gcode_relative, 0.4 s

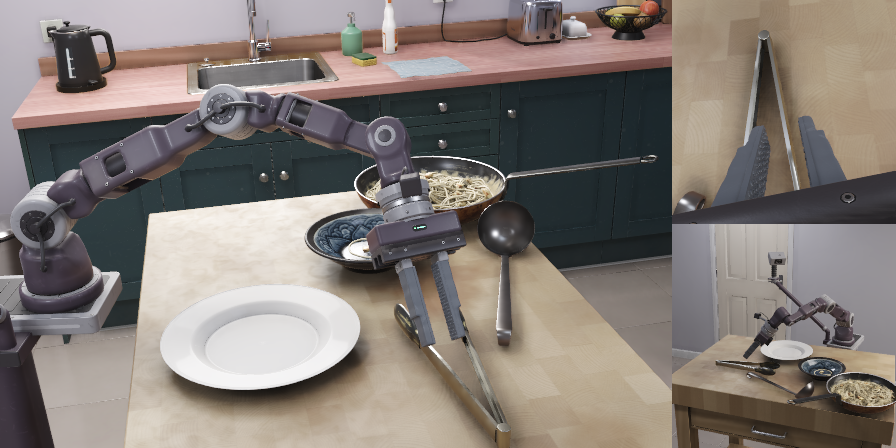R 686 -273 65, 21 -57 -79, -94 -35 0, 28. Camera 603 -1133 594, -4 91 -40, 100 2 -5

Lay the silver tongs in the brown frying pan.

G91 G1 X0.3 Y-3.0 Z-5.3 A-0.4 B-0.1 C0.0 S27.9
